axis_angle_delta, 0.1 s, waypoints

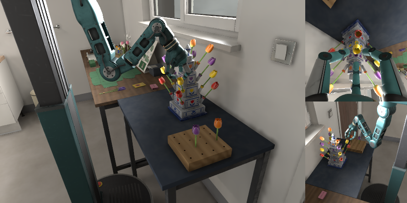R 440 -57 289, 28 41 -87, -51 83 23, 39, tips 0 -28 153, 24 14 153, -24 14 153. Base. Camera 138 -882 608, 18 87 -46, 97 -23 -7

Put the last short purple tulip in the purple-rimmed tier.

position: -0.6 -7.6 -2.7; rotation: -0.86 0.50 -0.13 7.2; gripper: 3.9; thumb: 0.0 0.0 0.0; index: -0.1 0.0 0.0; middle: 0.0 0.0 0.0
base: 0.1 0.0 0.0
